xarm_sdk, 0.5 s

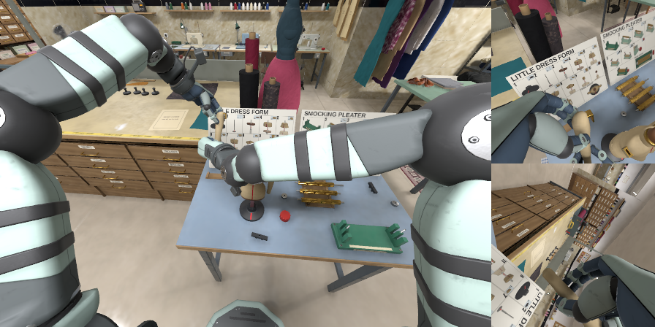R 530 130 305, 92 -5 -40, 10 99 10, 16, tips 13 24 104, 20 52 105, 5 52 105, -8 36 47. L 563 123 375, -37 -51 -78, -92 9 38, 16, tips 12 -25 104, 20 -54 105, 6 -53 105, -8 -35 48. Base. Head 5 44. Camera 137 8 621, 71 6 -70, 8 -100 0
right.set_servo_cartesian([530.0, 130.0, 304.7, 165.9, 65.8, 161.5])
right.set_gripper_position(165)
right.move_thumb(12.5, 24.1, 103.7)
right.move_index(20.1, 52.1, 105.3)
right.move_middle(4.8, 52.5, 105.3)
right.move_ring(-8.2, 35.9, 46.8)
left.set_servo_cartesian([563.4, 122.9, 374.7, 154.1, -30.3, -81.6])
left.set_gripper_position(168)
left.move_thumb(11.9, -25.0, 103.9)
left.move_index(20.5, -54.2, 105.5)
left.move_middle(5.7, -53.0, 104.7)
left.move_ring(-8.2, -35.1, 47.7)
base.move(0.0, 0.0, 0.0)
head.move(4.6, 44.3)

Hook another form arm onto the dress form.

right.set_servo_cartesian([530.1, 130.0, 304.7, 165.9, 65.8, 161.5])
right.set_gripper_position(384)
right.move_thumb(12.5, 14.8, 104.3)
right.move_index(20.2, 63.7, 105.4)
right.move_middle(4.9, 62.5, 105.3)
right.move_ring(-8.2, 34.9, 50.8)
left.set_servo_cartesian([563.5, 122.9, 374.6, 154.1, -30.4, -81.6])
left.set_gripper_position(10)
left.move_thumb(14.8, -41.1, 98.8)
left.move_index(18.8, -44.1, 102.4)
left.move_middle(5.0, -45.7, 101.9)
left.move_ring(-8.2, -35.9, 46.8)
base.move(-0.1, -0.2, 0.0)
